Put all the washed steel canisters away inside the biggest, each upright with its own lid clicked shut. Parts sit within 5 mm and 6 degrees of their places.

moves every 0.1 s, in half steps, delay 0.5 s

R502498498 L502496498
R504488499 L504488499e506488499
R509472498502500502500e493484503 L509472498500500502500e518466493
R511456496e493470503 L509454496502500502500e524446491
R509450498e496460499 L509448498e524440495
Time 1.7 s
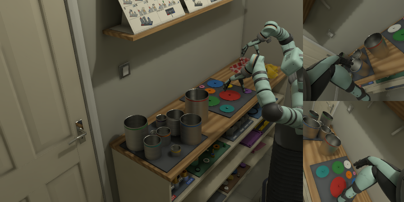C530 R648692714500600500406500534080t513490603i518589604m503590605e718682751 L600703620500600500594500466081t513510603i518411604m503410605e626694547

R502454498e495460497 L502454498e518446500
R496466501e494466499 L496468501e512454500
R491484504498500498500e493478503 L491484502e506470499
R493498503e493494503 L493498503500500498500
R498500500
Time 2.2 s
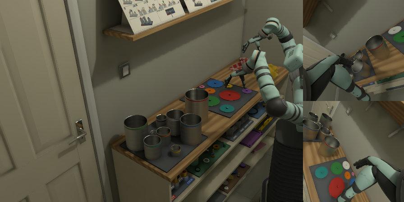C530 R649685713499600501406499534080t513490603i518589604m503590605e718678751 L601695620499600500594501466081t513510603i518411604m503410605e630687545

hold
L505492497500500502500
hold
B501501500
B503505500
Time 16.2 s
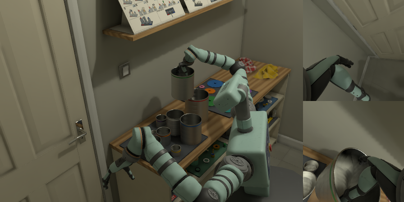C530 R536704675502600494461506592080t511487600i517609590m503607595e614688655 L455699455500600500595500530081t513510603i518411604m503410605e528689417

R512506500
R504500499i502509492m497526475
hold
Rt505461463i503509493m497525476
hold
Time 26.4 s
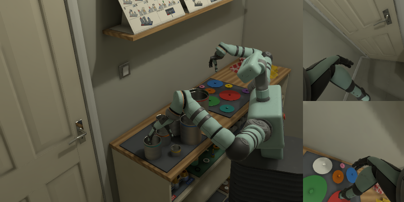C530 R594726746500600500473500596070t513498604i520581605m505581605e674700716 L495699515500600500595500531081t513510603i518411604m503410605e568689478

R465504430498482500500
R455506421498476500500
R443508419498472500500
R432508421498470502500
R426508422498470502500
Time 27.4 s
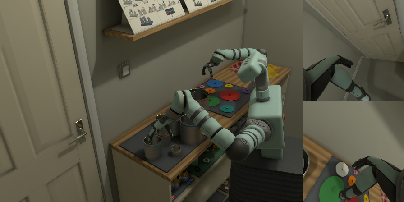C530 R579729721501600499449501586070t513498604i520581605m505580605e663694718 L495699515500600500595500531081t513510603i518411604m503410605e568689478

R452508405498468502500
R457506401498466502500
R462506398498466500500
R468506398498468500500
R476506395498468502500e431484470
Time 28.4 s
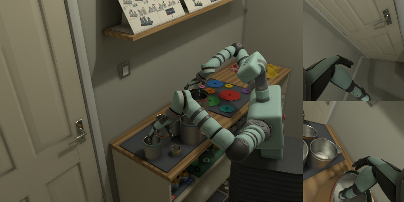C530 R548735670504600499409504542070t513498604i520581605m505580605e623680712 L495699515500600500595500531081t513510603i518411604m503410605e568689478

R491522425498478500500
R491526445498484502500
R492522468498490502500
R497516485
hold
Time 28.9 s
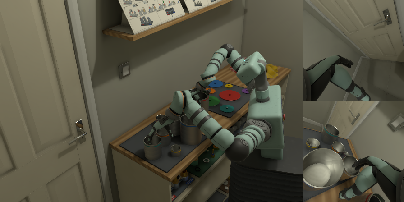C530 R545738641506600500401506513070t513498604i520581605m505580605e605677701 L495699515500600500595500531081t513510603i518411604m503410605e568689478

hold
hold
R502498500
hold
R502498502
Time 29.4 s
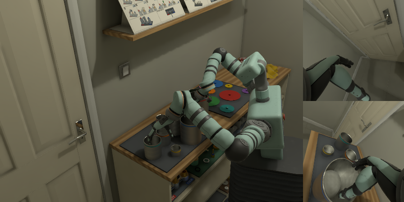C530 R542745628506600500400506500070t513498604i520581605m505580605e594680694 L495699515500600500595500531081t513510603i518411604m503410605e568689478

hold
R504498503
hold
hold
R502504500
R502512500
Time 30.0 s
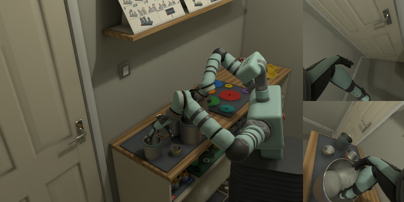C530 R542745628506600500400506500070t513498604i520581605m505580605e594680694 L495699515500600500595500531081t513510603i518411604m503410605e568689478

R504524501
R504534501
R502538500
R502540500500500500500
R504532501
R504520503
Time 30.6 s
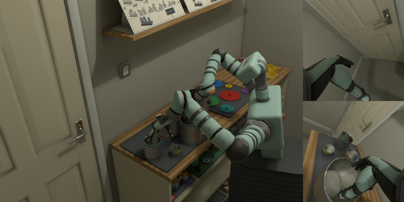C530 R542747628506600500400506500070t513498604i520581605m505580605e594681694 L495699515500600500595500531081t513510603i518411604m503410605e568689478

hold
R502500500
hold
hold
Rt505494500i497502501m498507501
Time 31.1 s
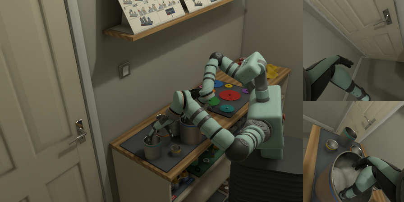C530 R542758628506600500400506500070t513498604i520581605m505580605e590686693 L495699515500600500595500531081t513510603i518411604m503410605e568689478

Rt505484496i499517494m498517498
Rt505479493i500521492m498518497
Ri501514494m499516497
R504496501t504482491i501511494m500515496
Rt507481489i501509494m499520492
Rt510481489m499521490
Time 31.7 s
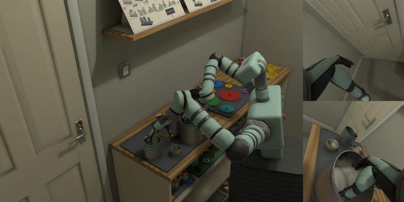C530 R542759628506600500400506500076t515495604i519583606m505584606e589687693 L495699515500600500595500531081t513510603i518411604m503410605e568689478

Rt511480488m498521490
Rt510478486m496521489
Rt507477486i500508494m495521489
hold
hold
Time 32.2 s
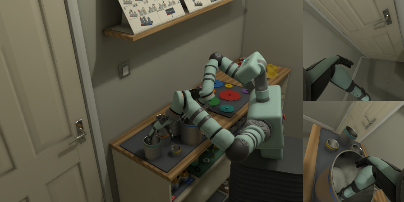C530 R542758628506600500400506500080t519490604i519598600m504595605e589687693 L495699515500600500595500531081t513510603i518411604m503410605e568689478

hold
hold
R504494503
hold
R504494501
hold
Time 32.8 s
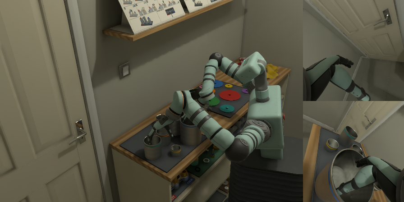C530 R542759628506600500400506500080t526493604i519601599m504598605e589687693 L495699515500600500595500531081t513510603i518411604m503410605e568689478

hold
R502490500
R502482500
R504470503
R504456503
R504442501
R502430500
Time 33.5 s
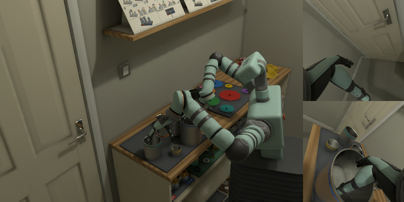C530 R543758628506600500400506500080t526493604i519601599m504598605e590687693 L495699515500600500595500531081t513510603i518411604m503410605e568689478

R502418500
R502406500
R503396505
R502394509502502500500t495481492i501506496m499513494
R497404526502510500500t490482492i502508494m499518490
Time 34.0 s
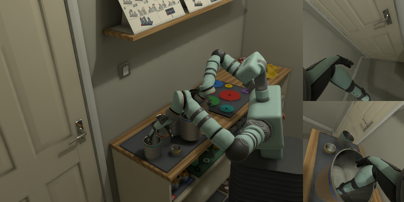C530 R543749628506600500400506500080t526493604i519601599m504598605e593682694 L495699515500600500595500531081t513510603i518411604m503410605e568689478

R488420547500520500500t489483492m499520489
R478440569500528500500t492484493i502508494m498519489
R471460584500534502500t499480492i502508494m497519488
R479472592500536502500t503477491i502508494m495517488
R495476593502536500500
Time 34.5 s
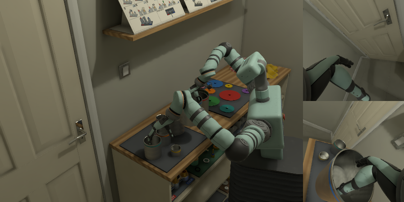C530 R542724629506600500400506501080t525494604i519601598m504599605e601671693 L495699515500600500595500531081t513510603i518411604m503410605e568689478

R520478592502536500500t503478491i500499500m499500499
R541482590502536500500t500475489i501498501m499499499
R554484586502536500500i501497502
R561486582502536500500t497478489m498507496
R562490576502536500500t494480489i501505498m497517493
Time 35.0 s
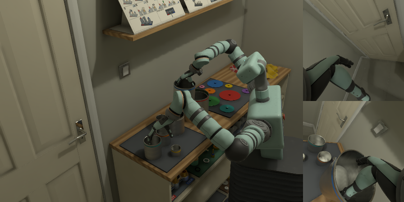C530 R536710648506600497404507527080t514496605i520605596m504606602e609668696 L495699515500600500595500531081t513510603i518411604m503410605e568689478

R560494567502534500500t492481488i501509494m496521490
R553504552502528498500
R541514537502520498500
R528516524502514498500e519504506
R516512513
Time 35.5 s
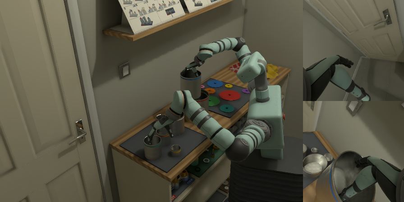C530 R548705674504600495421506561080t513490603i519599600m504595605e624668704 L495699515500600500595500531081t513510603i518411604m503410605e568689478

R507504504500504500500
R504498501500502500500
hold
hold
hold
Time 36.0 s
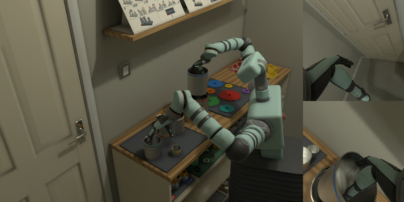C530 R559708685503600495434506575080t505493603i518600599m502601604e636671709 L495699515500600500595500531081t513510603i518411604m503410605e568689478

hold
R502498498
hold
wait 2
R501502496
R497508493
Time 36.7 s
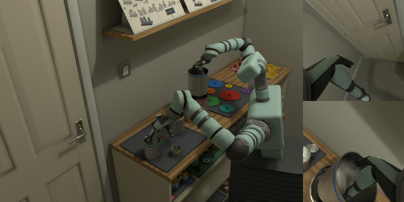C530 R559709685504600495436506576080t505493603i518600599m502601604e636672710 L495699515500600500595500531081t513510603i518411604m503410605e568689478

R495516493498500500500
R497522493
R501528496
R502534500
R504548501
R504562501
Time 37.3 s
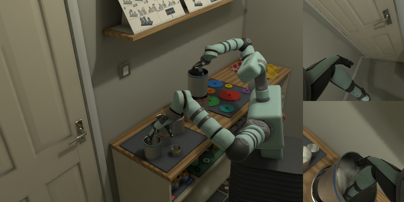C530 R559711684504600495436506576080t505493603i518600599m502601604e635672710 L495699515500600500595500531081t513510603i518411604m503410605e568689478

R504570503
R502572502
R502572500
R504572501
R504570501
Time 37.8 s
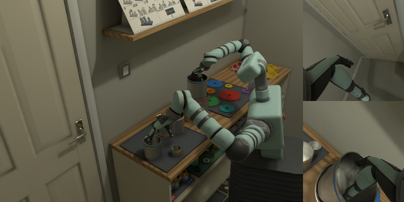C530 R558721683504600495436507576080t505493603i518600599m502601604e633675711 L495699515500600500595500531081t513510603i518411604m503410605e568689478

R504566501
R504556501e479514502
R504542501
R502526500
R502516500
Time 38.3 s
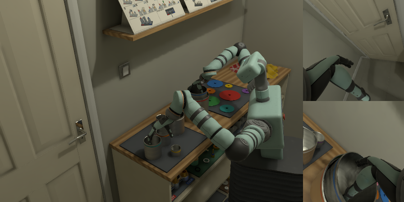C530 R558741684504600495436507576080t505494603i518600599m502601604e629681714 L495699515500600500595500531081t513510603i518411604m503410605e568689478

hold
R504500499t502482493i503507495m502507496
Rt503481493i504508495m503510495
Rt504482493i505508494m505513492
Rt514489497i503504498m503506496
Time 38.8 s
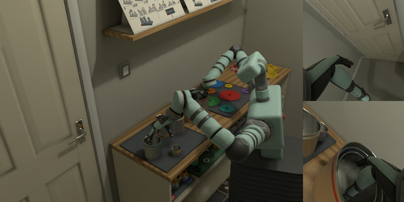C530 R558757684504600494436507576080t505494603i518600599m502601604e624685715 L495699515500600500595500531081t513510603i518411604m503410605e568689478

Rt522509499i500501499m501502496
Rt519509499i497499500m497499498
Rt517510497i495495502m494497498
R502498500t505506499i498496503m492493502
Rt496502501m493492504
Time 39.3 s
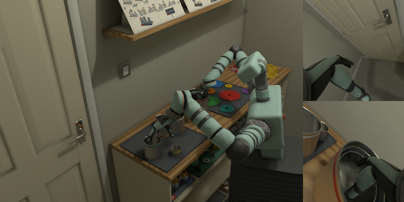C530 R558759684504600494436507576080t506494604i520601599m505602603e624686715 L495699515500600500595500531081t513510603i518411604m503410605e568689478

Rt485503501m498496504
Rt488502501m503501502
Rt494500500m505504499
Rt500499501m504504499
Rt501498501
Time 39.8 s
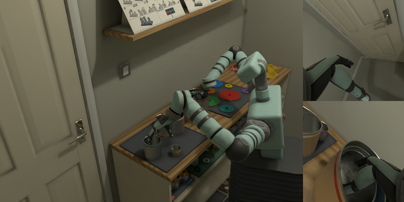C530 R558759684504600494436507576080t528503603i518599599m503599601e624686715 L495699515500600500595500531081t513510603i518411604m503410605e568689478

hold
hold
R502490500t495503500i501483505m502486501
R502478500i501477505m502480501
R502460500i501478504m502482501
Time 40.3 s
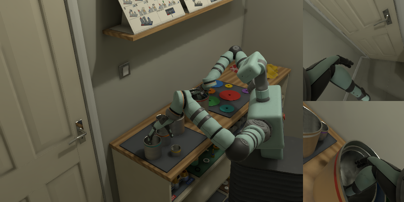C530 R558759684504600494436507576079t517505604i519598600m502597604e624686715 L495699515500600500595500531081t513510603i518411604m503410605e568689478

R502444500i501487501m501488501
R502426500i500496500m500495500
R500412498500498500500i500498500m500495500
R492416490500494500500m500495500
R481430482502490500500t500502500i500499500m500498500
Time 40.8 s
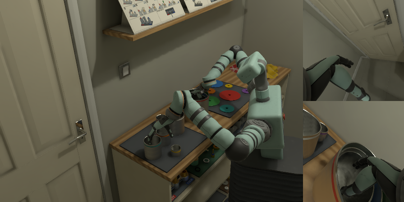C530 R558756684504600494436507576063t513506605i519580605m505584605e625685715 L495699515500600500595500531081t513510603i518411604m503410605e568689478

R464458466502484500500t501511499i500494499m500495499
R446486452502476502500t500502500i500499500m500498500
R434510442504470503500t500498500m500499500
R430524435504468503500t500494500i500503500e423498468
R430530433501470504500
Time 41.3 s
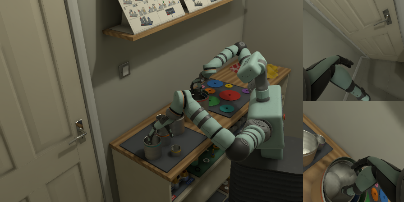C530 R557737683504600494434507575053t512507605i520572606m505574605e630679713 L495699515500600500595500531081t513510603i518411604m503410605e568689478

R430532435501472506500
R433534437501472506500
R438536443501476506500
R452538457501482504500
R467538471499486504500
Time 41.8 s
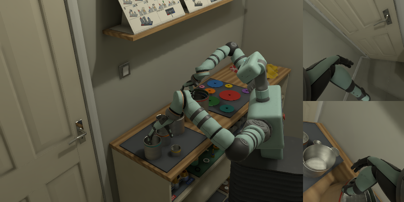C530 R539736668504600499417504555050t513508604i520571605m505572605e614676706 L495699515500600500595500531081t513510603i518411604m503410605e568689478

R483530484
R493520493499496504500
R500508498500498502500
hold
R502498500
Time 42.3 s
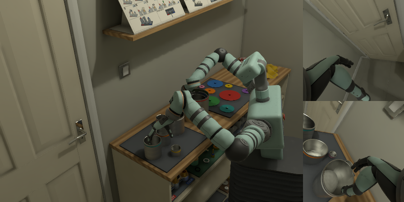C530 R523746652502600501407501537052t513507604i520572605m505572605e596681696 L495699515500600500595500531081t513510603i518411604m503410605e568689478

hold
hold
hold
hold
hold
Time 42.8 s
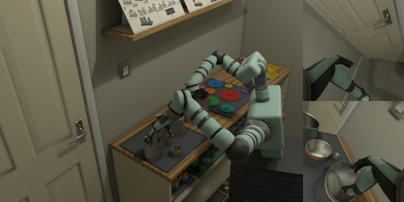C530 R521750651500600500406500534052t513507604i520572605m505572605e593684695 L495699515500600500595500531081t513510603i518411604m503410605e568689478

R504496503
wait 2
R504506503
R504514503
R504524503
R504534503
R502540500
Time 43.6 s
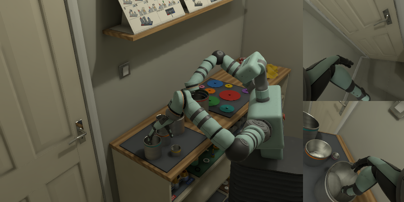C530 R521750651500600500406500534052t513507604i520572605m505572605e593684695 L495699515500600500595500531081t513510603i518411604m503410605e568689478

R502542500
R504532501
R504518501
R502506502
hold
